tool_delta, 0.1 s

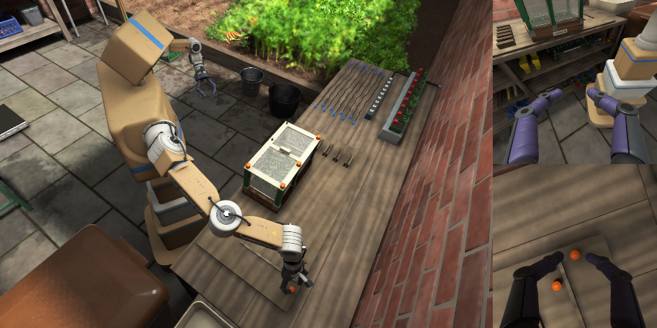R 219 1000 209, 19 94 -29, -84 0 -54, 34, tips 0 -26 147, 0 25 147. L -184 928 1237, 37 51 -77, -90 0 -43, 38, tips 0 28 146, 0 -27 146. Base. Camera 1073, 3 79 61, 100 -4 0

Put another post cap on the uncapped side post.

R492500517500500500501t500500500i500500500 L500500500500500500501i500500501 B500500500
